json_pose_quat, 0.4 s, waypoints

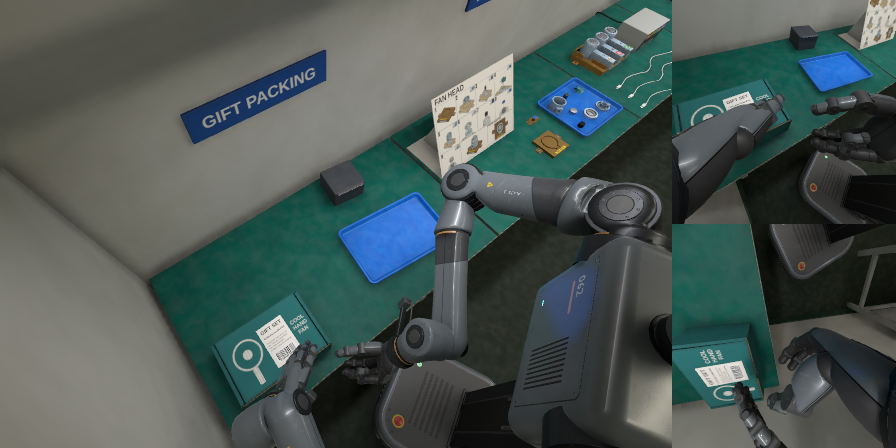R 407 131 980, 84 42 -33, -42 13 -90, 48, tips 17 15 123, 26 79 125, 6 80 125, -13 40 67. L 432 200 967, -62 -24 -75, -70 60 39, 28, tips 58 -103 74, 33 -143 97, 6 -153 102, -22 -144 97. Base. Camera 382 272 1838, 21 -45 -87, -89 -46 2
{"right": {"position": [0.407, 0.131, 0.980], "rotation": [0.532, -0.621, 0.529, -0.226], "gripper": 0.048, "thumb": [0.017, 0.015, 0.123], "index": [0.026, 0.079, 0.125], "middle": [0.006, 0.080, 0.125], "ring": [-0.013, 0.040, 0.067]}, "left": {"position": [0.432, 0.200, 0.967], "rotation": [0.351, 0.444, -0.823, -0.044], "gripper": 0.028, "thumb": [0.058, -0.103, 0.074], "index": [0.033, -0.143, 0.097], "middle": [0.006, -0.153, 0.102], "ring": [-0.022, -0.144, 0.097]}, "base": [0.000, 0.000, 0.000]}

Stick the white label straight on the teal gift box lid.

{"right": {"position": [0.406, 0.132, 0.980], "gripper": 0.061, "thumb": [0.017, 0.008, 0.123], "index": [0.027, 0.086, 0.125], "middle": [0.006, 0.086, 0.124], "ring": [-0.013, 0.040, 0.066]}, "left": {"position": [0.395, 0.208, 1.004], "rotation": [0.354, 0.443, -0.822, -0.045], "thumb": [0.058, -0.104, 0.074], "index": [0.033, -0.142, 0.096], "middle": [0.006, -0.152, 0.102]}}
